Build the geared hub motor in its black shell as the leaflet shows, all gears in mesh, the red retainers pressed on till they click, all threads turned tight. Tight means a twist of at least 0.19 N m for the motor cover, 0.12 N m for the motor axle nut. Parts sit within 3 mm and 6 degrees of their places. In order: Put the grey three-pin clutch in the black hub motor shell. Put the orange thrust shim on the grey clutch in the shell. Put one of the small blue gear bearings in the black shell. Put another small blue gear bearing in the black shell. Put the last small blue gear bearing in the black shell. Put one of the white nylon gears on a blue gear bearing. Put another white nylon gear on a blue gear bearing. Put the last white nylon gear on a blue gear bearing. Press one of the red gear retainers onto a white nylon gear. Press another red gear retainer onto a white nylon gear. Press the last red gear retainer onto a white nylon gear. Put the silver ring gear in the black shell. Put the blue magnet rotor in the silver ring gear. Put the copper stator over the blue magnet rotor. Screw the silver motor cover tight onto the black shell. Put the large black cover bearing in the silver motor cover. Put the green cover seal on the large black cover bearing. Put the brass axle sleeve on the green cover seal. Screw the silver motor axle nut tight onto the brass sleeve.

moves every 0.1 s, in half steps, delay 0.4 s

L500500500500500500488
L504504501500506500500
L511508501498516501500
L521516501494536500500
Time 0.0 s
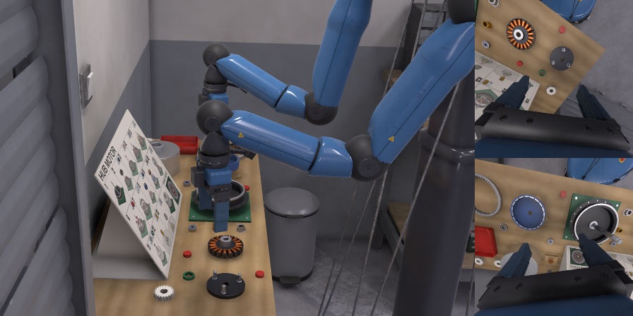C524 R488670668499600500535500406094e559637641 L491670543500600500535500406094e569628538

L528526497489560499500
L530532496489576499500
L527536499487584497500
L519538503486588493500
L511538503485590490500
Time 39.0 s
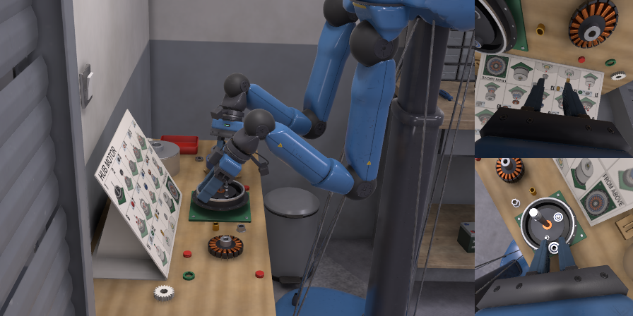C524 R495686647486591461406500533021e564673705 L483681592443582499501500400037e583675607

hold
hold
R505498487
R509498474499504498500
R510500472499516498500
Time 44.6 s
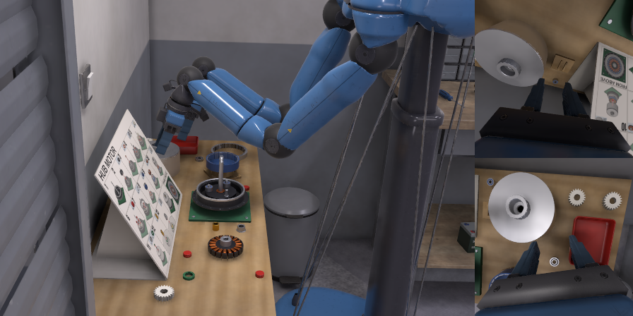C524 R458690714467594489470501595060e547673717 L447684670462592494516500401037e532658637

R424534552501512502500 L457540445
R436530534 L477550463501500502500
R452524521 L490552482
R474518511 L497538492
R488514504 L499522496
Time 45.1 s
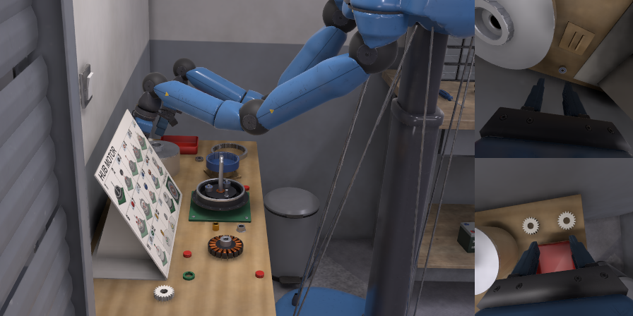C524 R440697739464593498495501600060e534666725 L426690668467594493519500402037e516644637

R494508499 L501510497
R499502498 L502504499
hold
L500500500
L500500500
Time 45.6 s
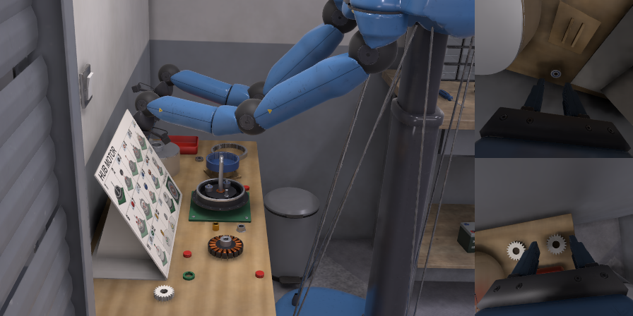C524 R426704747464593499499501600060e525659728 L421703661466594494519500402037e515643635

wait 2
L502506499
L503514501
L503520501
L503522501
L500518500
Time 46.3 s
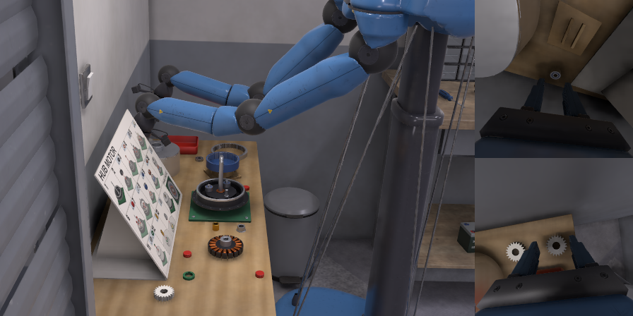C524 R426705747463593499499500600060e525659728 L421703661466594494519500402037e515643634

L500512500
hold
hold
L500500500
hold
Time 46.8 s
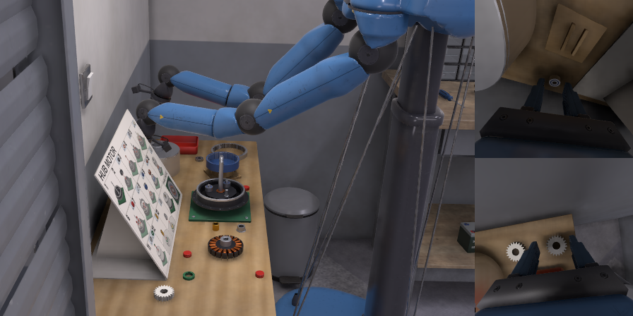C524 R426705747463593499499500600060e525659728 L422708661466594494519500402037e515643635

hold
L500498500500500500462
hold
hold
hold
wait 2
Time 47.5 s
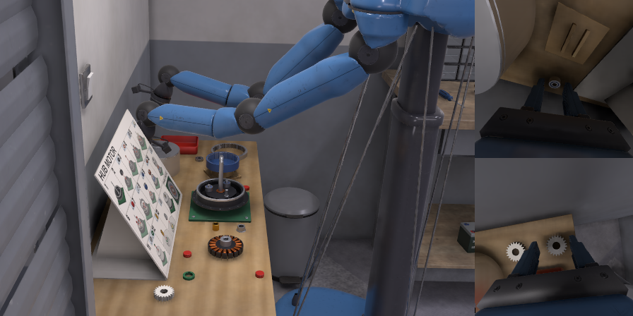C524 R426705747463593499499500600060e525659728 L421709661466594494519500402037e514642635

hold
hold
L503498501
L508488502
L519478504
L547470511500504500500
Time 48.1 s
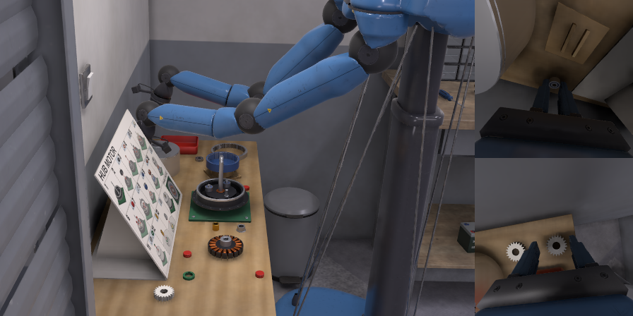C524 R426705747463593499499500600060e525659728 L421709661466594494519500402020e514642635

L573464518500508500500
L593462518499516498500
L606462517499524496500
L615466508499530496500
L618472499501534497500
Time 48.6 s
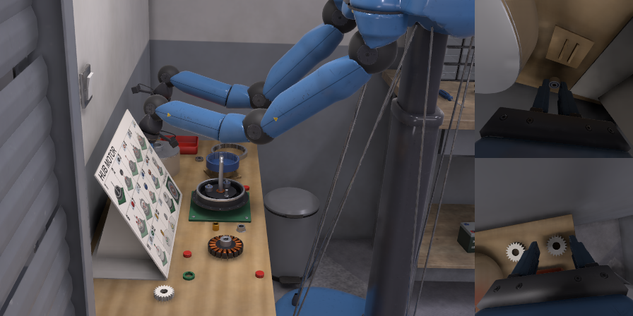C524 R426705747463593499499500600060e525659728 L429704663466594495516501401020e520649634

L620476487501536497500
L621480478499536498500
L619482471499536498500
L618486463500536500500
L614488453500534500500
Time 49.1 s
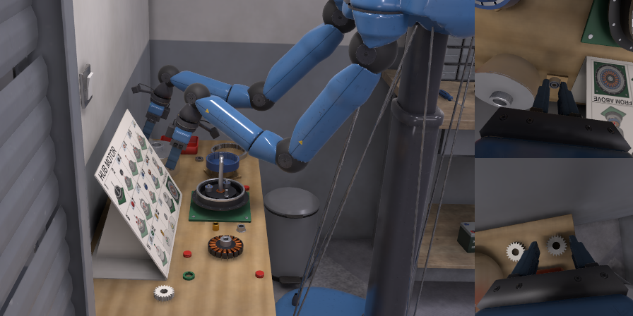C524 R426705747463593499499500600060e525659728 L459694665467594504490501400020e542667628

L609488447500528500500
L591490438500520500500
L569492431500512500500
L534496426
L500498422
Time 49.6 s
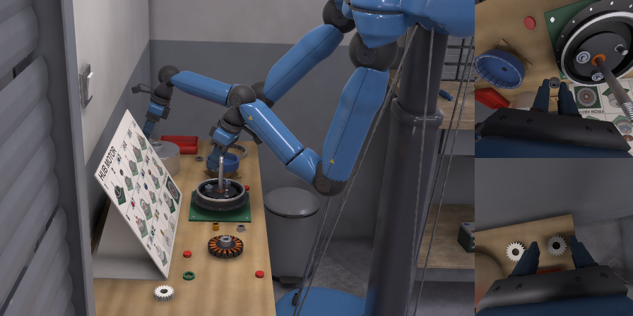C524 R426705747463593499499500600060e525659728 L492690655469594515458500409020e566678615

L475500432
L464504445
L469508463
R500500500 L484508480498500501500
L495506493
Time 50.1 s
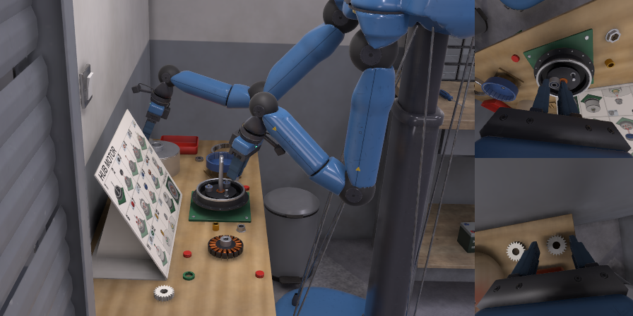C524 R426705747463593499499500600060e525659728 L502688635470594518452501413020e582679607

L499504498
hold
hold
R501502502500498500500 L501504502
R502506503500496500500 L501506502
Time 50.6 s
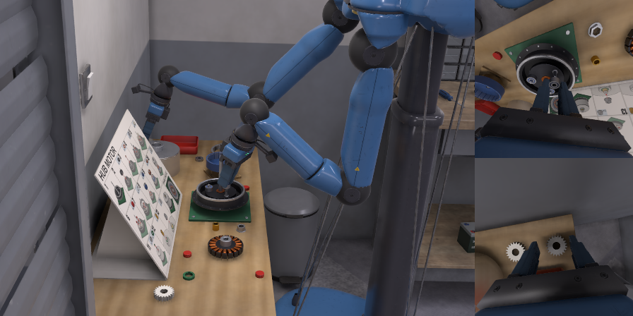C524 R426705747463593499499500600060e525659728 L497690628470594517451500413020e580679607

R502510503500496500500 L501508502
R502514503500496500500 L503510501
R502518503501496502500 L502514499
R502520503 L500516500
R501518502500498500500 L498518501
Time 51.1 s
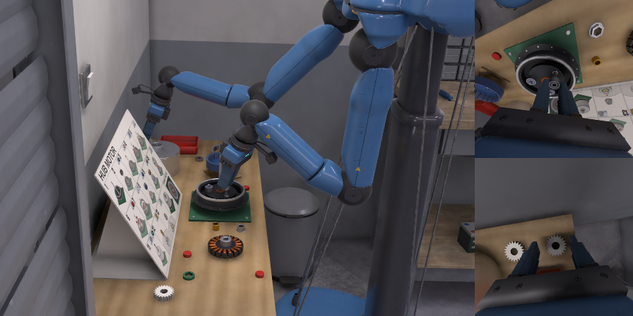C524 R426706747463593499497500600060e525659728 L497691628470594517451500413020e580679607

R500514500 L498520501
L500522500
L500522500
hold
hold
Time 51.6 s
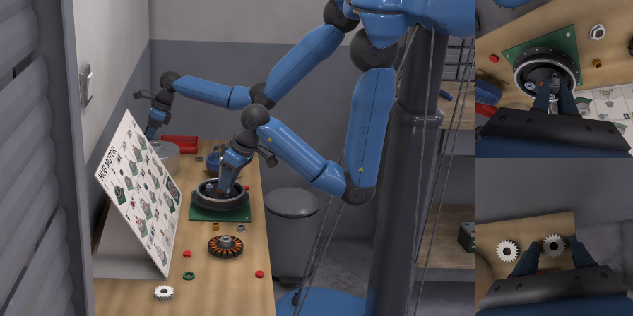C524 R427710748463593498494500600060e526659729 L497693628469594517452500413020e582679607

L501504502
L501492502500500500500
L500480500
L501474497
L502480499
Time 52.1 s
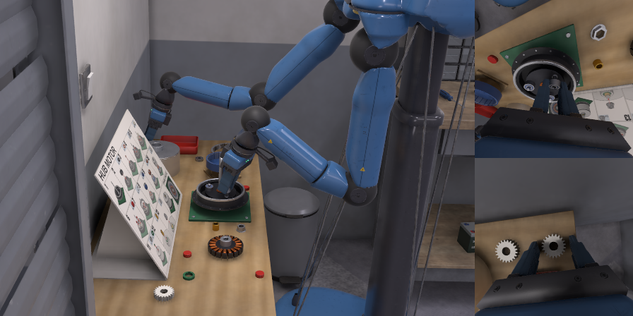C524 R427711748463593498494500600060e526660729 L497694628469593517451500413020e583679606

L500492500
hold
hold
L498500501
hold
